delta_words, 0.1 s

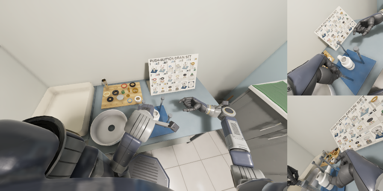R 246 514 324, -97 14 -21, -21 0 98, 28, tips 15 17 124, 15 76 125, 7 44 74, -10 40 66, -22 39 59. L 26 465 212, 1 100 2, -17 2 -99, 0, tips 15 -41 124, 23 -48 125, 6 -48 124, -10 -41 60, -21 -40 55. Base. Head 13 52. Camera 665, 0 78 62, 100 0 0

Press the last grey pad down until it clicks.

R right 0 tipaway 0 close 1t500500501i500500500m500500500r500500500l500500500 L left 2 up 7 away 2 tipnear 1 tipleft 1t501492498i500503499m500502500r500500500l500499499 B500500500
